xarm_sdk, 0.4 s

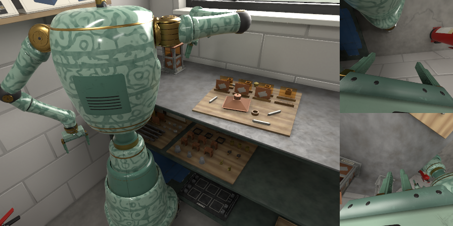R 386 -328 1070, -3 27 -96, -99 -10 0, 22. L 131 324 646, 1 1 -100, -56 83 0, 110. Base. Camera -871 -263 1497, 84 4 -54, 1 -100 -6
right.set_servo_cartesian([385.6, -328.3, 1070.0, 179.9, 16.0, -84.1])
right.set_gripper_position(168)
left.set_servo_cartesian([131.1, 324.1, 646.2, 179.8, 0.5, -146.1])
left.set_gripper_position(850)
base.move(0.0, 0.0, 0.0)

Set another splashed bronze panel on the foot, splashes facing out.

right.set_servo_cartesian([346.2, -423.9, 1067.2, 179.7, 15.4, -97.6])
left.set_servo_cartesian([131.2, 324.2, 646.1, 179.7, 0.5, -146.1])
base.move(0.1, 0.1, 0.0)
